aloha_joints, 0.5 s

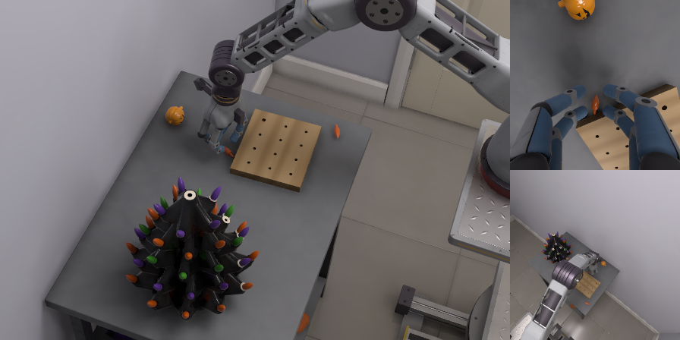R joints -10 51 86 -3 40 124, 937 109 39, 6 -2 -100, -37 -93 0, 24, tips 18 -20 146, 18 20 147, -18 20 147, -18 -20 146. Torso joints 385. Camera 486 1271 1545, 18 -58 -79, -93 -35 4
[-0.181, 0.897, 1.497, -0.054, 0.695, 2.166, 0.19, 0.018, -0.020, 0.146, 0.018, 0.020, 0.147, -0.018, 0.020, 0.147, -0.018, -0.020, 0.146, 0.385]

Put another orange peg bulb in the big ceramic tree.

[-0.181, 0.915, 1.496, -0.055, 0.678, 2.168, 0.19, 0.018, -0.021, 0.146, 0.018, 0.020, 0.147, -0.018, 0.020, 0.146, -0.018, -0.020, 0.146, 0.385]
